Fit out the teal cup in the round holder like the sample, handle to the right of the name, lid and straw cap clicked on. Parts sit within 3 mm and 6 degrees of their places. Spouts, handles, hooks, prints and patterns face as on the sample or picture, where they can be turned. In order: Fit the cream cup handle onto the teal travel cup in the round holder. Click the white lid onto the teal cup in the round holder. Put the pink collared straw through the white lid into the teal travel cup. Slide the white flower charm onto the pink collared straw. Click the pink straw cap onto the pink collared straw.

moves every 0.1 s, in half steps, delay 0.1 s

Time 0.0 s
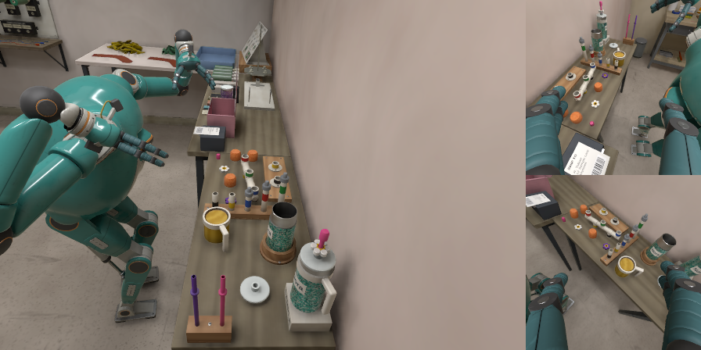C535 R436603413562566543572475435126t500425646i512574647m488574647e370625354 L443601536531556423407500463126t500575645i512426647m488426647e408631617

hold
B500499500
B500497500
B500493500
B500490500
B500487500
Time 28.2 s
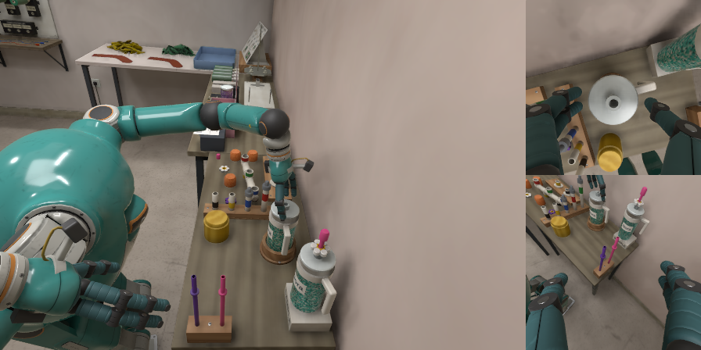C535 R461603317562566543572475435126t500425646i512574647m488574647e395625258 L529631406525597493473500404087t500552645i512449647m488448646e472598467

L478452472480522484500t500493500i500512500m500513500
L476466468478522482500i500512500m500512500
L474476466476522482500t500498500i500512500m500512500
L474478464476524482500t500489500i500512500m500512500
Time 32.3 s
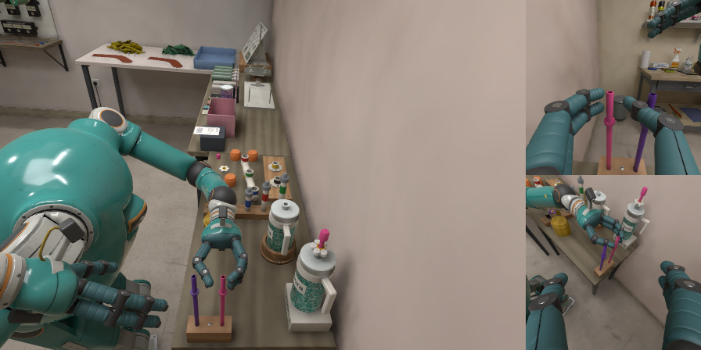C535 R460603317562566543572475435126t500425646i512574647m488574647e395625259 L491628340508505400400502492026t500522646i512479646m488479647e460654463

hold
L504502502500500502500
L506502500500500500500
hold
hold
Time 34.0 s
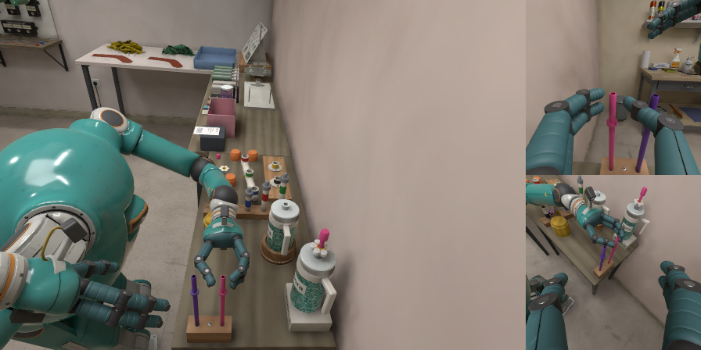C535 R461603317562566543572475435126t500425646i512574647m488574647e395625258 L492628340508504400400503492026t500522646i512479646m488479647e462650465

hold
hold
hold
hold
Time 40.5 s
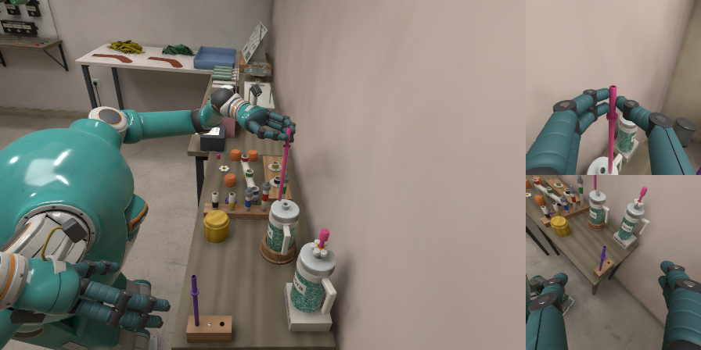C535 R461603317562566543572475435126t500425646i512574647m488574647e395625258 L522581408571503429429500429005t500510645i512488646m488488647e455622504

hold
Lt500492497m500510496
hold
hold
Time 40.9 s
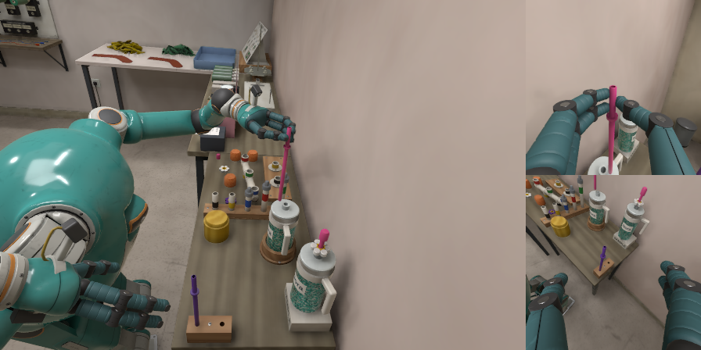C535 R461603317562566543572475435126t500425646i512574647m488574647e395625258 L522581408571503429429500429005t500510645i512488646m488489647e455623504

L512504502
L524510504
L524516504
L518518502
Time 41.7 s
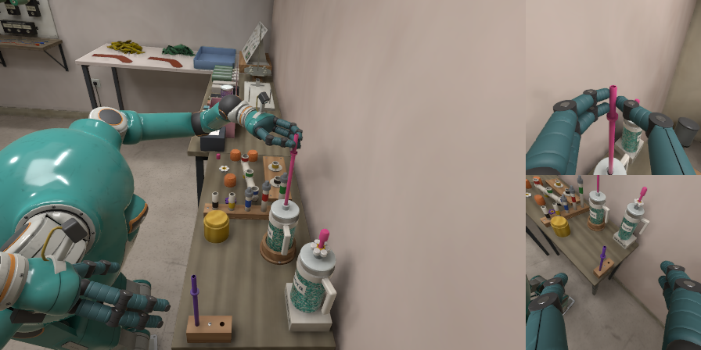C535 R461603317562566543572475435126t500425646i512574647m488574647e395625258 L527586409571503429429500429005t500511645i512488646m488489647e454625504

L500510500
hold
hold
hold
L502524498502500502500
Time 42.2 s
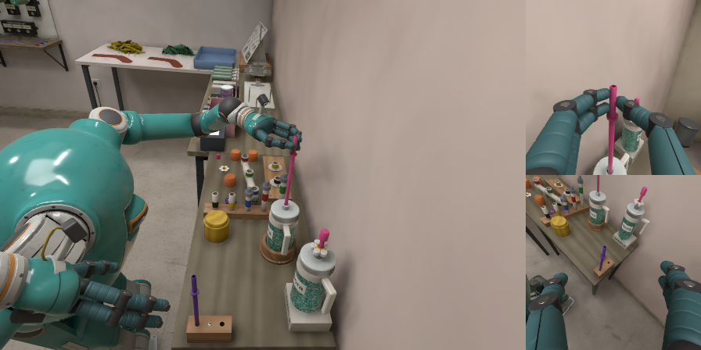C535 R461603317562566543572475435126t500425646i512574647m488574647e395625258 L527587409570503429429500430005t500511645i512488646m488489647e454626504

L502544496504500502500
L504564492506500502500
L506578490506500504500e488534502
L506588494506498504500e484540502
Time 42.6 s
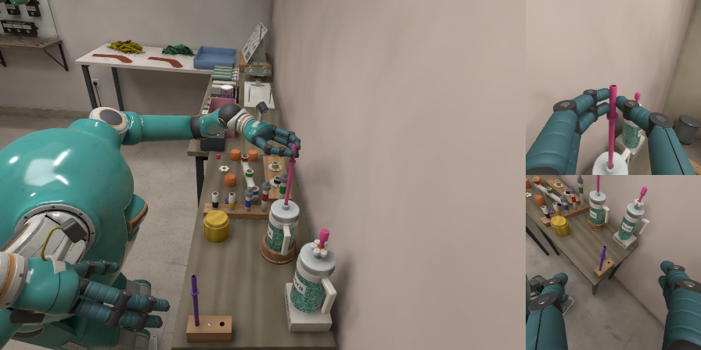C535 R461603317562566543572475435126t500425646i512574647m488574647e395625258 L527594408570504429429502430005t500511645i512488646m488489647e453630504

L504588498
L502588500502500502500
L500588500
L502578500
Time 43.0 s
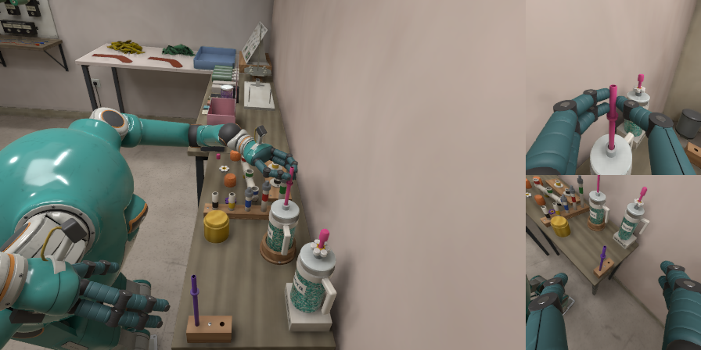C535 R461603317562566543572475435126t500425646i512574647m488574647e395625258 L528610407571506429429502429005t500511645i512488646m488489647e449639504

L502566500
L502552500
L502542500
L502534500
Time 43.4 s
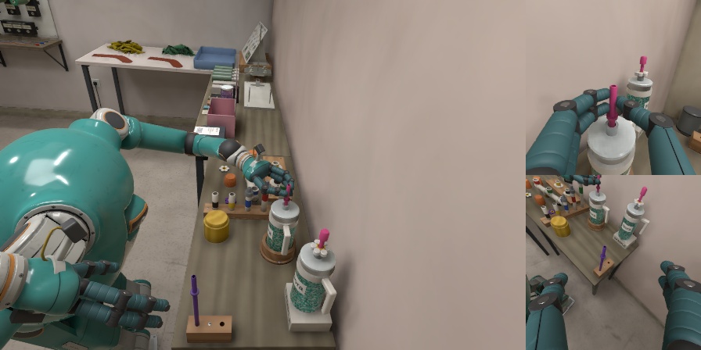C535 R461603317562566543572475435126t500425646i512574647m488574647e395625258 L527623407571506429429502429005t500511645i512488646m488489647e445647504

L500532502
L500522502
L502518500
hold
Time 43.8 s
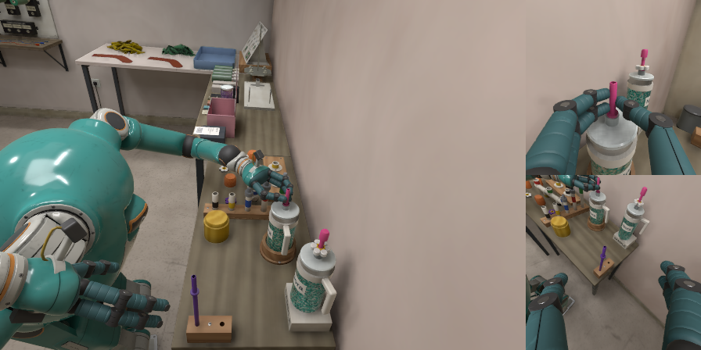C535 R461603317562566543572475435126t500425646i512574647m488574647e395625258 L527627407571506429429503429005t500511646i512488646m488489647e443650504

hold
L502506500t500494498i500506498m500507497
L502498500t500498499i500502499m500502499
L500498500t500501500i500499500m500499500
Lt500502500i500498500m500498500
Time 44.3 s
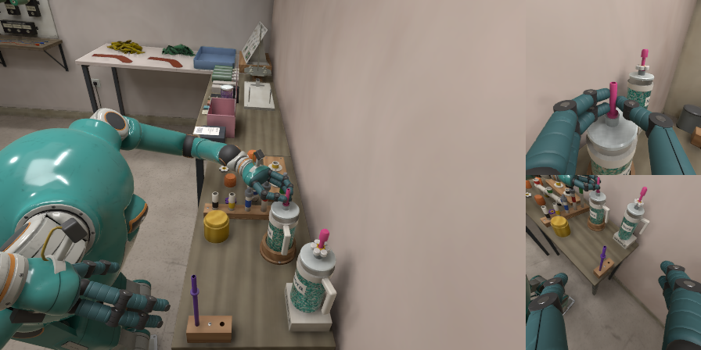C535 R461603317562566543572475435126t500425646i512574647m488574647e395625258 L528627407571507429429502429006t500511646i512488646m488489647e444649504

Lt500503500i500497500m500497500
Lt500504500i500496500m500496500
Lt500507500i500494500m500494500
Li500496500
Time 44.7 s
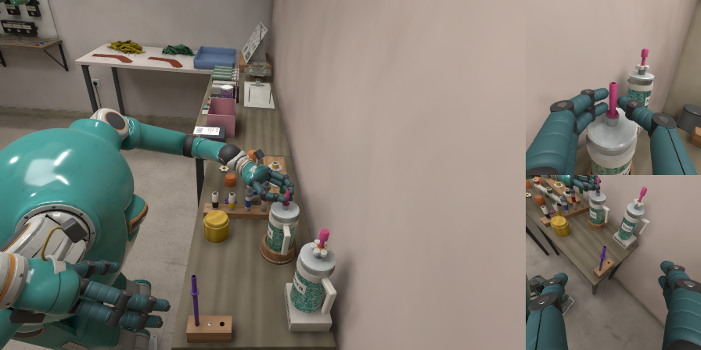C535 R461603317562566543572475435126t500425646i512574647m488574647e395625258 L527627407571507430429502429014t500515646i512484647m488485647e444649504

hold
hold
L496484506
L490466512t500503500i500497500m500497500
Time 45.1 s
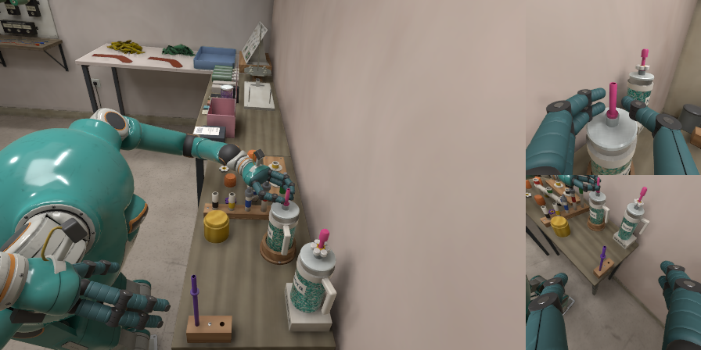C535 R461603317562566543572475435126t500425646i512574647m488574647e395625258 L527626407571507430429502429022t500520646i512481647m488481647e444649504

L480452524502500502500t500512500i500488500m500488500
L472448538504500504500t500514500i500485500m500486500
L463452558510500508500
L457464576516500516500i500494500
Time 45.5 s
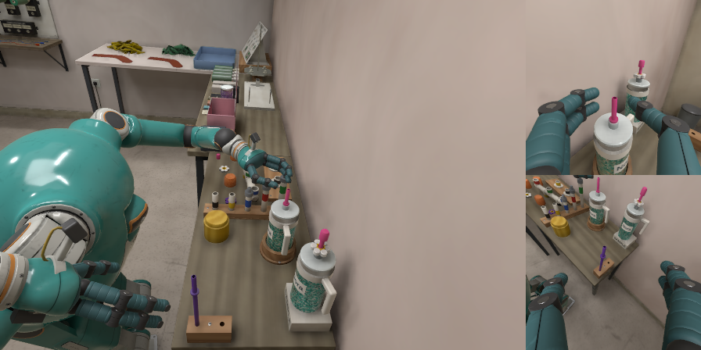C535 R461603317562566543572475435126t500425646i512574647m488574647e395625258 L522616414570510430429502429045t500531646i512470647m488470647e443642509

L455478586520500522500e439390579
L455494588524500524500
L457502588524500524500
L459508586524500524500
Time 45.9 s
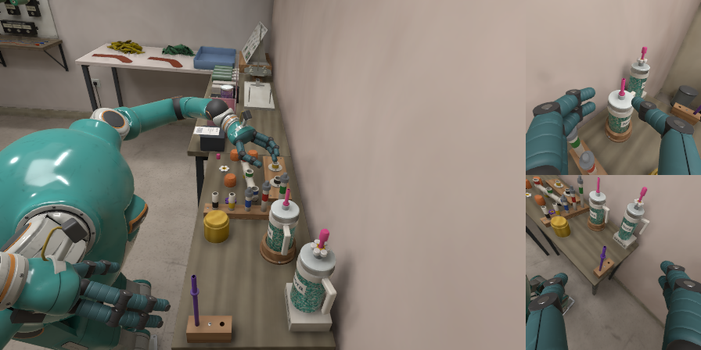C535 R461603317562566543572475435126t500425646i512574647m488574647e395625258 L512613433567533434429502429051t500535646i512467647m488467647e430620525

L461514586526500526500
L461520586526500526500
L461524584524500526500
L461528584524500526500
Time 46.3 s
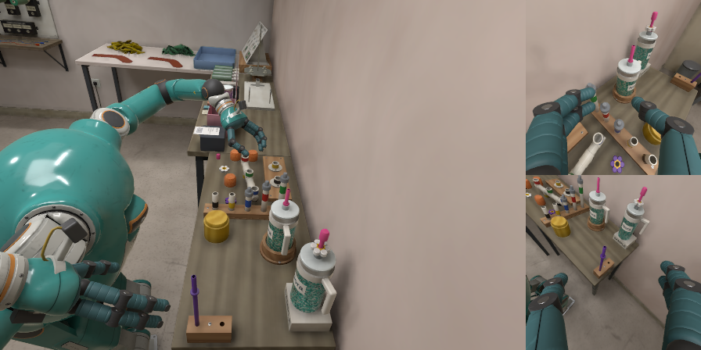C535 R461603317562566543572475435126t500425646i512574647m488574647e395625258 L503617452559557442429502430051t500535646i512467647m488466647e415608531

L463530582526500524500
L465536580526500524500
L465538580526500526500
L465542580526500526500
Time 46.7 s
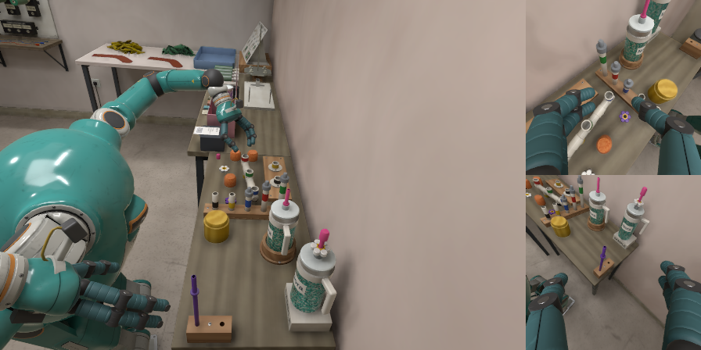C535 R461603317562566543572475435126t500425646i512574647m488574647e395625258 L494625470546576454428501430051t500535646i512467647m488466647e406601533

L467546576526500524500
L469548574526500524500e486486500
L469552574526498526500
L469556572526498526500
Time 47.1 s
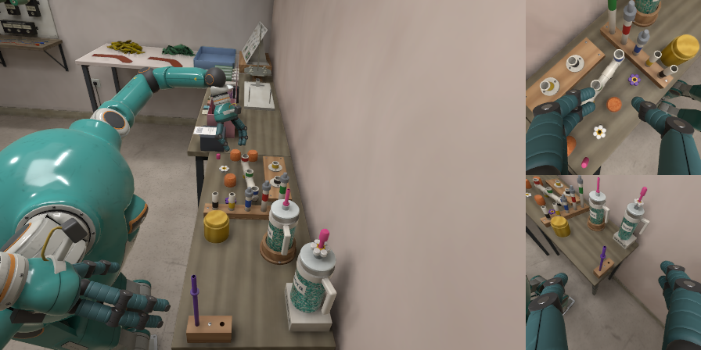C535 R461603317562566543572475435126t500425646i512574647m488574647e395625258 L486635487529591470428501430051t500535646i512467647m488466647e401598533

L471562568526500524500
L475568562526500524500
L477574554526500524500
L479574548524500522500
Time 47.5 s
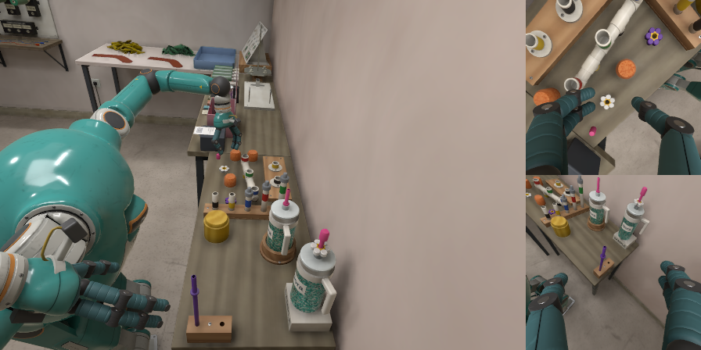C535 R461603317562566543572475435126t500425646i512574647m488574647e395625258 L479650502511599488428500430051t500535646i512467647m488466647e402599534

L486568536516500516500
L492558522510500508500
L496544512506500504500
L498532504
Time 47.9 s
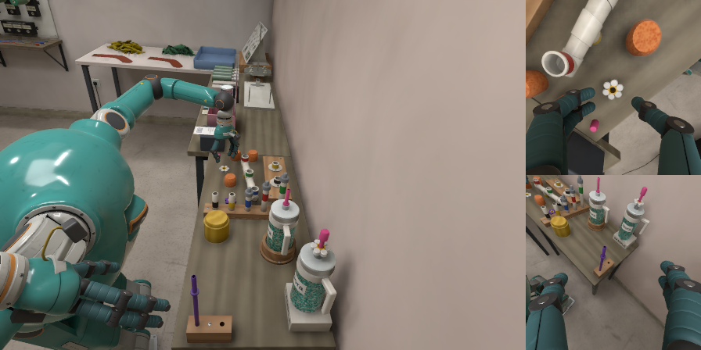C535 R461603317562566543572475435126t500425646i512574647m488574647e395625258 L476664510501600499428500430051t500535646i512467647m488466647e404604534

L498522502
L500514500502500500500
L500506500
L500502500
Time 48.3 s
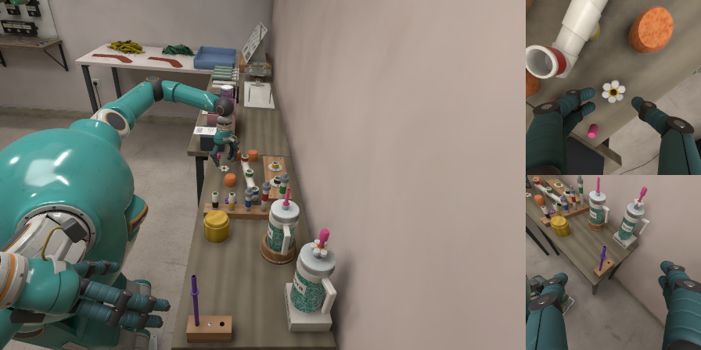C535 R461603317562566543572475435126t500425646i512574647m488574647e395625258 L475668510500600500428500430051t500535646i512467647m488466647e404606534

hold
hold
L500514500500502500500
L500528502500504500500
L500534502498504500500
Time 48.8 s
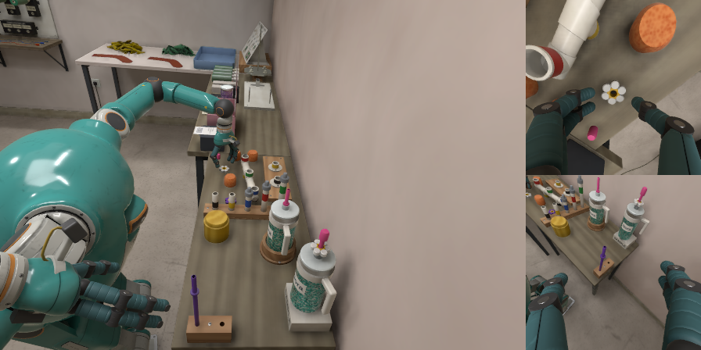C535 R461603317562566543572475435126t500425646i512574647m488574647e395625258 L475670510500600500428500431051t500535646i512467647m488466647e405607534

L502530500
L500522500
L500514500
hold
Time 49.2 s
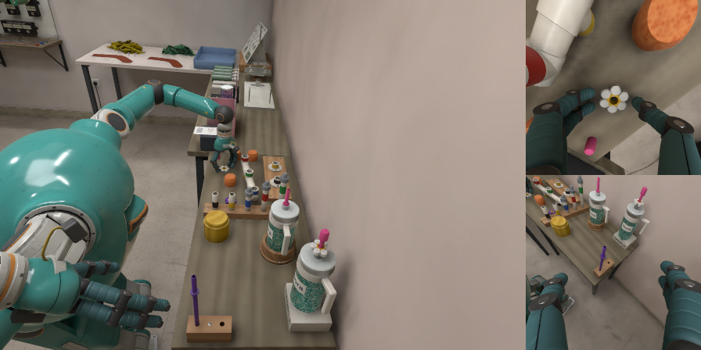C535 R461603317562566543572475435126t500425646i512574647m488574647e395625258 L475676510500600499427500432051t500535646i512467647m488466647e405609534

hold
Lt500495500i500504500m500505500
L500504500t500494500i500505500
Li500505500
Lt500494500i500505500m500505500
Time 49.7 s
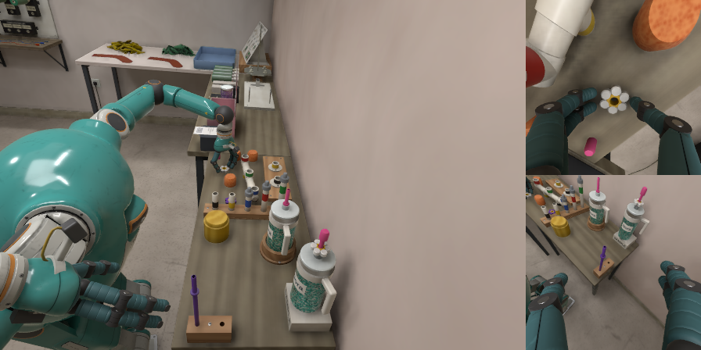C535 R461603317562566543572475435126t500425646i512574647m488574647e395625258 L476676510500600500427500432045t500531646i512470647m488469647e405610534

Lt500494500i500505500m500506500
Lt500494500i500505500
Lt500494500i500505500m500506500
Lt500498499i500501500m500506500
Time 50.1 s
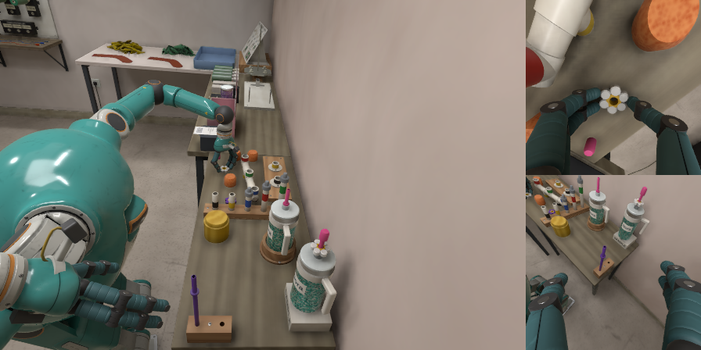C535 R461603317562566543572475435126t500425646i512574647m488574647e395625258 L475676510500600499427500432036t500527646i512475647m488474647e405610534

Lm500502500
L500506500502500500500t500493498i500504499m500503499
Lt500488497i500508498m500505498
Lt500485496i500511497m500509498
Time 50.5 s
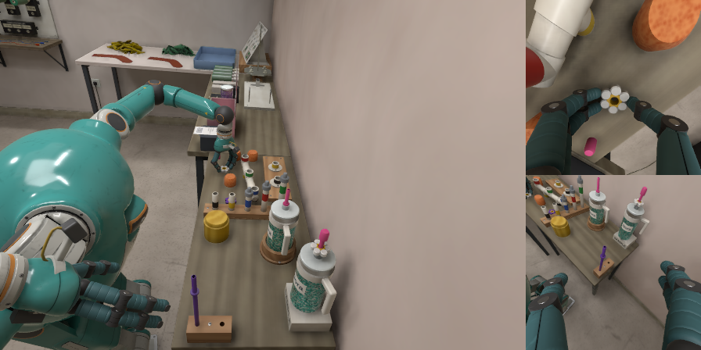C535 R461603317562566543572475435126t500425646i512574647m488574647e395625258 L476676510500600500427500432034t500527646i512475647m488476647e405610534

Lm500509498
hold
L502502502
L502486500
L502464494
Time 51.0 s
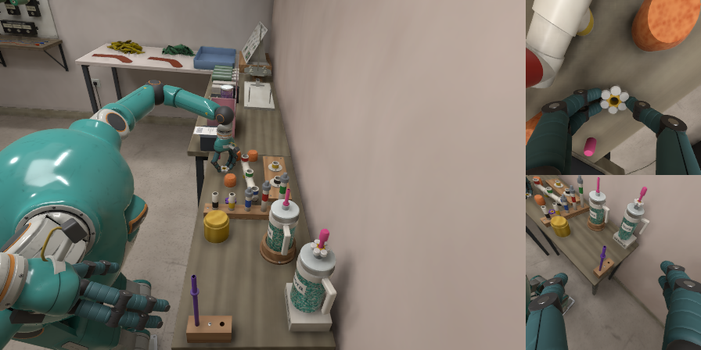C535 R461603317562566543572475435126t500425646i512574647m488574647e395625258 L476676510500600500427500432032t500525645i512476647m488477647e405610534

L510440476500494500500
L518426458500486500500
L525424442498476500500e546490488
L529428434498468500500
